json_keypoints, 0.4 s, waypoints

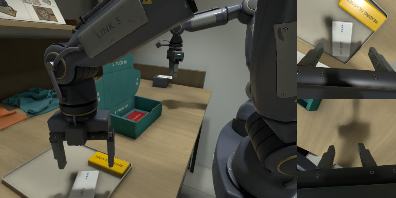R 460 -215 183, 0 0 -100, 66 -76 0, 50. L 428 387 92, 0 0 -100, -83 -56 1, 97. Base. Camera 173 576 363, 44 -82 -36, -87 -49 4
{"right": {"points": [459.9, -215.5, 303.4, 437.5, -188.5, 183.5, 483.2, -241.2, 183.4]}, "left": {"points": [428.2, 387.4, 211.5, 379.2, 353.8, 91.8, 476.4, 419.9, 91.2]}, "base": [0.0, 0.0, 0.000]}

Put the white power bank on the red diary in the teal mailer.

{"right": {"points": [460.0, -215.3, 303.4, 437.7, -188.6, 183.4, 483.0, -240.9, 183.3]}, "left": {"points": [427.8, 409.3, 177.9, 379.1, 375.9, 58.1, 475.8, 442.7, 57.8]}, "base": [0.0, -0.2, 0.000]}
